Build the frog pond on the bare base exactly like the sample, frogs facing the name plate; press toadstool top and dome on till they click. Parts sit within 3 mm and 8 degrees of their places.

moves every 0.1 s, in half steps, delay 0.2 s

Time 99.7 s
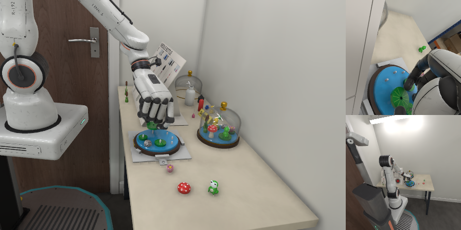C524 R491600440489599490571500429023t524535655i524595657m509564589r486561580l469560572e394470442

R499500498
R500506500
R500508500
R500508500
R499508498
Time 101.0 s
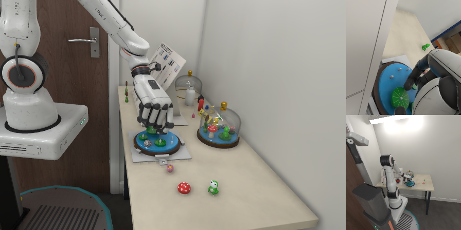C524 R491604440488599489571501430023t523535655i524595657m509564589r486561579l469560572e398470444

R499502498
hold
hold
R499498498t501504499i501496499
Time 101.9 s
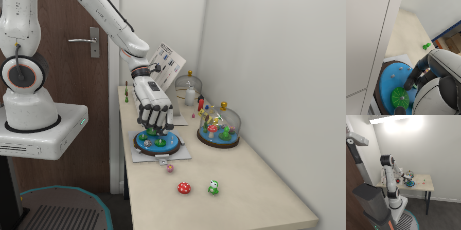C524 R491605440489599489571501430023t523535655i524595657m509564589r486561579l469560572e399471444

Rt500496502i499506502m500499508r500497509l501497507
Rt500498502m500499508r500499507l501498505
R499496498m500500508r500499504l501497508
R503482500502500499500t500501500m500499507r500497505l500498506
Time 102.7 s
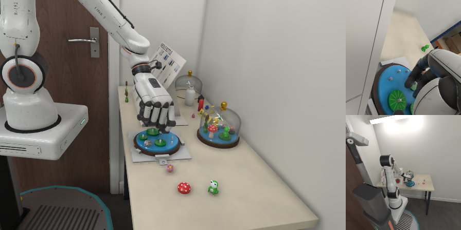C524 R492601440489599490571501430030t523531657i523602658m509562603r486556591l469555583e396470443

R589448527517502504500t500500499i500496499m499500500r500500501l500499500
R594456533514502507500t501507499i501494499r500500501
R595460540512504508500t501505500m500500501l500500501
R588462554509506508500i500497500
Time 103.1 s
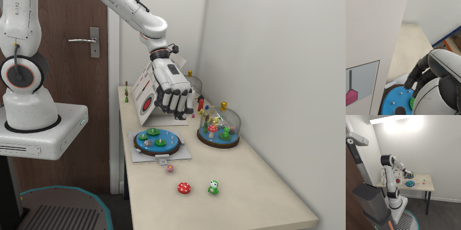C524 R508589446487599502570511430022t523536655i524597656m509562605r486557593l470556584e402471444

R576462567506506508500i500498500
R563466580504506505500t500499499i500498499m500500499r500500499l501500499
R553476586503506500500t500499500i500499500m500500501r499500500l501500500
R550498589505506496500i500498500m500501500
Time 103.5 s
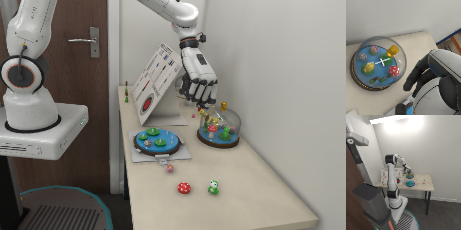C524 R527581458479597509566521428015t524541655i524593656m509562605r486557594l469555585e420475449

R547520592505506490500t501503499i501496499m500500498r500500497l500500498
R541538588505506485500t500501500i500499500m500501500r501500500l500500499
R536544588507506481500t500501500i500501500m500500501l500500501
R533548588506506479500r500500502l500500501
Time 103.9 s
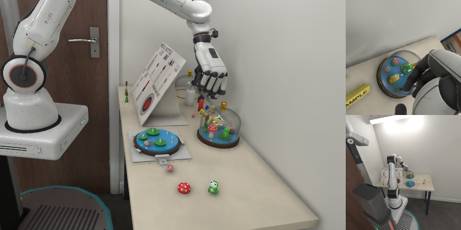C524 R539580478481598511563521425015t524540654i525591656m509562605r486557593l470555584e432482457

R533550588506504479500
R532548583506504479500
R528546576504504480500
R521534558504504483500
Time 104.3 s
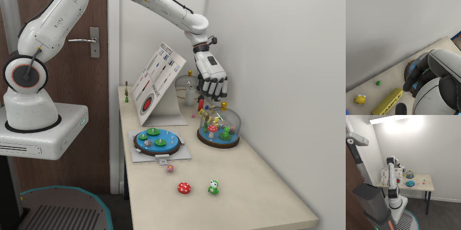C524 R547591497494599515562515423014t524541654i525592656m509562605r486557594l469555584e439488466

R513522539504502489500
R506508519
R501502504502500496500
hold
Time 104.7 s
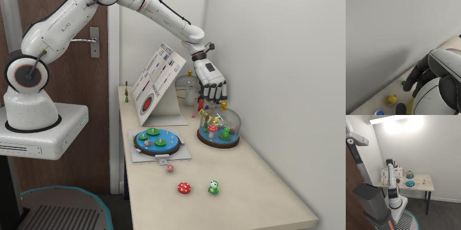C524 R553599511505598517561510422014t524541654i525592656m509562605r486557594l469555584e443495473

hold
hold
hold
R505502496
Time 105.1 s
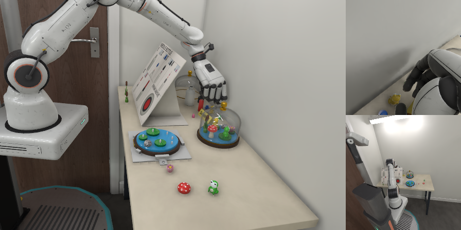C524 R554600512507598517562510422014t524541654i525592656m509562605r486557594l469555584e443495473

R512508495502500499500
R512520495
R506530498
R500534497502500499500
R499532498
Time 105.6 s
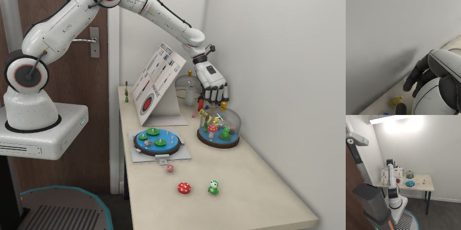C524 R556602512507598518562510422014t524541654i525592656m509562605r486557594l469555584e444496474

R499522498
R499516498t500503500i500497500
R497508497t500505500i500495500
R497502497
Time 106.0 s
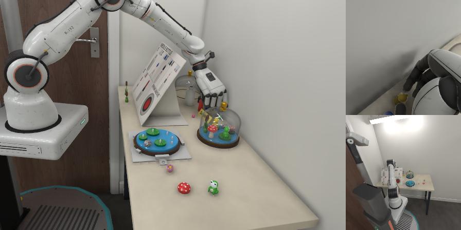C524 R556609512507598519562510422014t524541654i525592656m509562605r486557594l469555584e446498475

Rt500503500i500495500
Rt500502500i501495500
Ri501495500
Rt500498500i500499500
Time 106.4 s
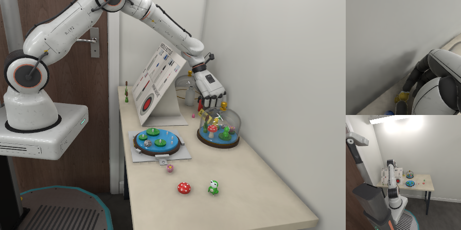C524 R556611511507598519562510422007t524546654i525588657m509562605r486557594l469555584e447499475

Rt500500499i500499499m500500499r500500499
Rt500503499i500497498m500500496r500500496l501501497
R497494500t501505498i501495497m500499495l501501496
R497480500502502499500m500500495r500500496
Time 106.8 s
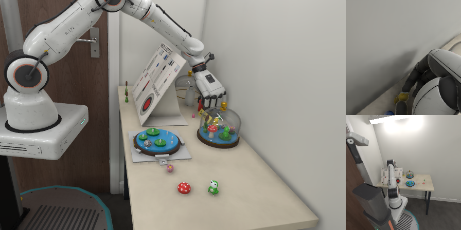C524 R556611511507598519562510422007t524545654i525585657m509562605r486557594l469555584e447499475

R496458498502506499500t501505498i501494498m500500495r500500496l501501496
R490432498503514497500m500500496r500500496
R487412498506524495500m500500496r500500496l501501497
R485410486508532494500t500505498m500500496r500501496l500501497
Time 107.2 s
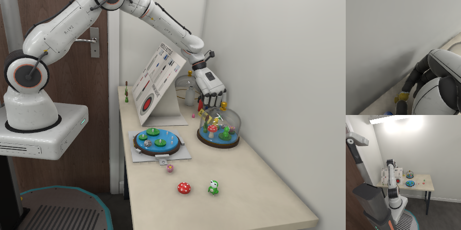C524 R556607511508598519560510421004t525547654i526583656m509562599r486557589l470557580e445497474

R487416472506536495500m500500496r500501496l500501497
R488426455507536496500m500500496r499501496l500501497
R491438440506536498500m500501496r499501497l500501497
R492448426504536499500
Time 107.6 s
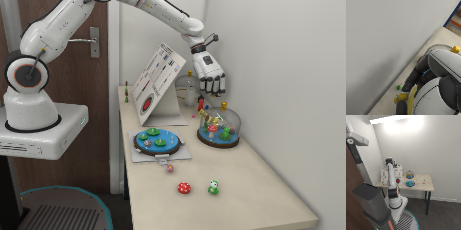C524 R554590510517596521545512411004t525547654i526583656m509562594r486557584l470558576e440491472

R494454419504538499500m500502498r500502498l500501498
R495460417504538499500
R495462417503538500500
R494468419501538502500r499502499
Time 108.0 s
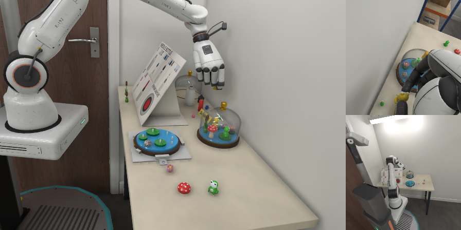C524 R553576494526595519516516403005t524547654i526583656m509563590r486559581l469559573e437487466

R493472421500538503500
R490474424500538503500
R486480428498538504500
R481486435498538504500
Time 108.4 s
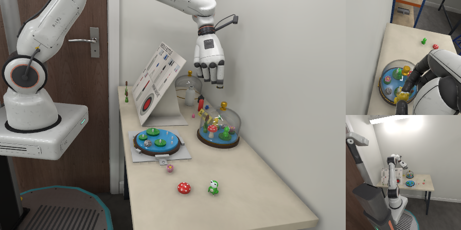C524 R552569477531594514488518402005t524547654i526583656m509564589r486561579l469560572e438486461

R478494440500538506500
R472502442500538506500
R469508445498538504500
R464512449498538504500
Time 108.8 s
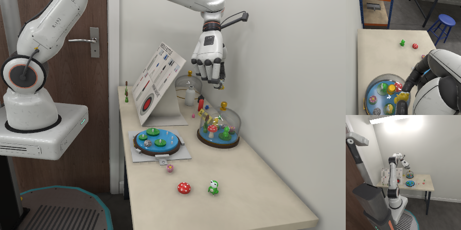C524 R549566462531595505460518410005t524547654i526583656m509564589r485561579l469560572e440487458

R460516453500538506500
R457520455500538506500
R454524458500538506500
R449528459500538506500
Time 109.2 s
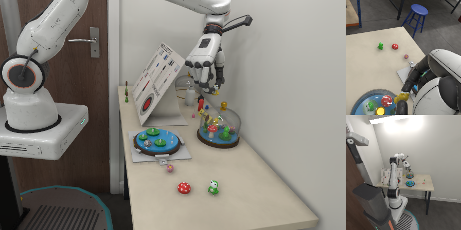C524 R543568452529596497439516422005t524547654i526583656m509564589r485561579l469560572e441487455

R449530462501538504500
R448532463501538504500
R447532466501538504500
R449532468501538504500
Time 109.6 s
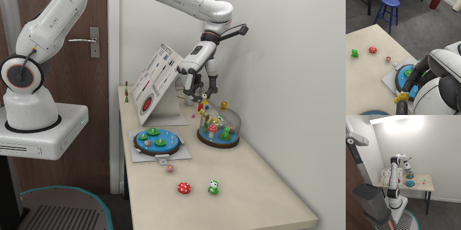C524 R531574442524596489417515446005t524547654i526583656m509564589r485561579l469560572e441487452

R447534469501538504500
R446536470502538506500
R446536470504536505500
R447534472503536503500
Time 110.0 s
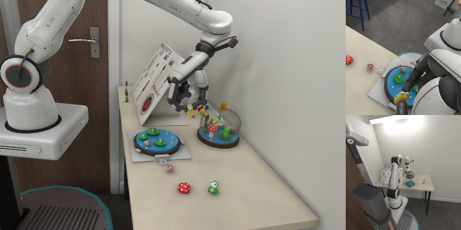C524 R520582435518597483405513472005t524547654i526583656m509564589r485561579l469560572e440485448

R445534473503538503500
R448534473503536503500
R452534475503532503500
R464530483503524503500
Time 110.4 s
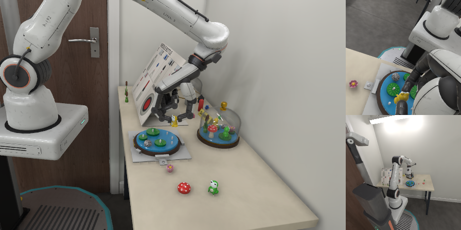C524 R509589429512597480401511497005t524547654i526583656m509564589r485561579l469560572e438484443

R475524490503516500500
R488514495
R495502497500502500500
hold
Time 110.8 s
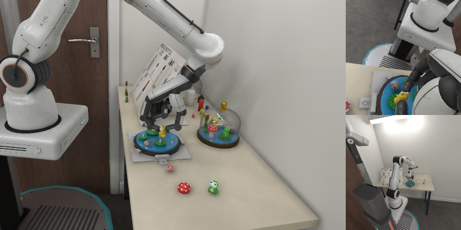C524 R500597425506598480402510520005t524547654i526583656m509564589r485561579l469560572e438484440

hold
hold
R498502501500498500500
R498508501500496500500
R498510501500496500500
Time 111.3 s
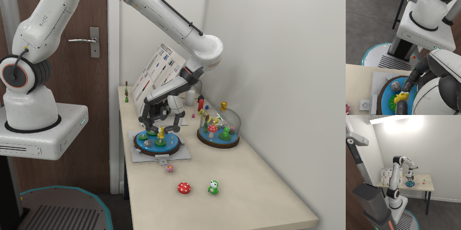C524 R499597424506598480403510521005t524547654i526583656m509564589r485561579l469560572e438484439

R499510498
R499508498
R497508500
R497508500
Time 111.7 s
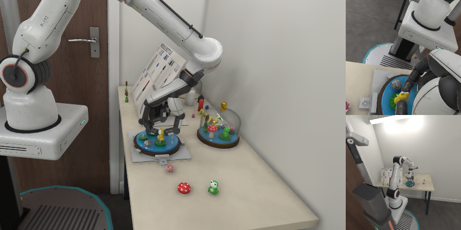C524 R499600425506598480402510518005t524547654i526583656m509564589r485561579l469560572e439484440

R500510500
R500506500
hold
R497500500
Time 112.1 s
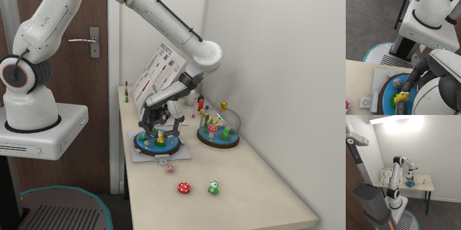C524 R499602425506598480402510518005t524547654i526583656m509564589r485561579l469560572e440485440

hold
hold
Rt500503499i500498499
R499498498t500500501i500499500
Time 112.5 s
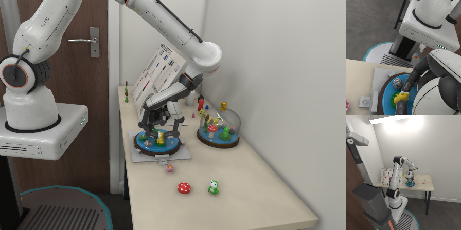C524 R499602425506598480402510518005t525547654i526583656m509564589r485561579l469560572e440485440

Rt500499500i500501500
Rt500498500i500501500
Rt500498499i500502499
Rt500497500i500503500
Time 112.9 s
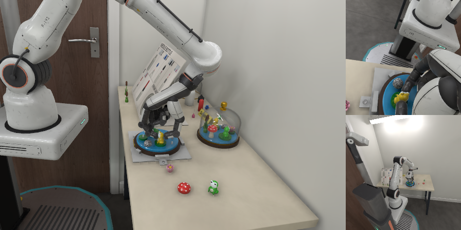C524 R499602425506598480402510518007t524546654i525584656m509564589r485561579l469560572e440485440

Rt500495500i499507500m500498506r500498505l501498504
Rt500497501m500499508l500498504
Rm500499508r500497510l501497508
Ri500501500m500500509l500499505
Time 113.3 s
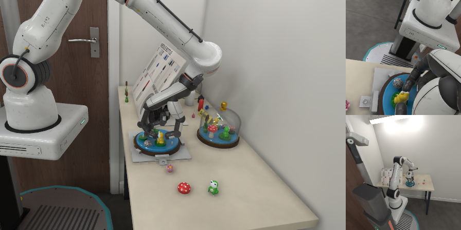C524 R499602425506598480402510518011t524543654i525588656m509564590r485560580l469559573e440485440

Rt500501500m500499508r500500505l500500504
Rr500500503l500500502
Rr500500503l501500502
Rm499500501l501500502
